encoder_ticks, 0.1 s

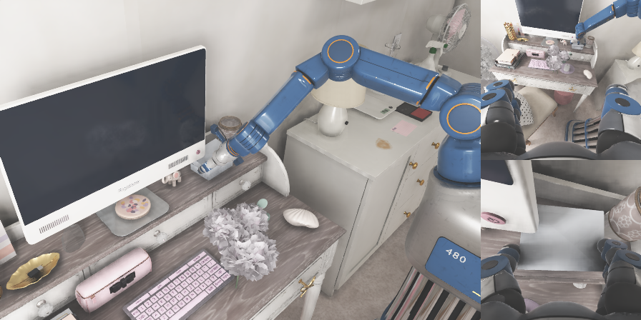R joints 79 59 43 82 61 -61 14, 328 -721 185, -9 -67 -74, -99 -4 16, 106, tips 0 -64 116, 15 58 119, -16 71 116. L joints -7 24 -18 117 62 65 -39, 432 55 459, 7 -92 -39, -98 -14 14, 115, tips 0 72 116, 15 -71 117, -15 -71 117. Torso joints 370. Camera 1056 24 953, -60 -54 -60, -70 71 6
2946,2714,2542,2984,2744,1358,2202,106,0,-64,116,15,58,119,-16,71,116,1974,2319,1849,3375,2759,2793,1610,115,0,72,116,15,-71,117,-15,-71,117,370

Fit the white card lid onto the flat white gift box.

2948,2722,2540,2976,2738,1368,2207,91,0,-56,118,14,56,119,-14,56,120,1974,2319,1849,3375,2759,2793,1610,115,0,72,116,15,-71,117,-15,-71,117,370
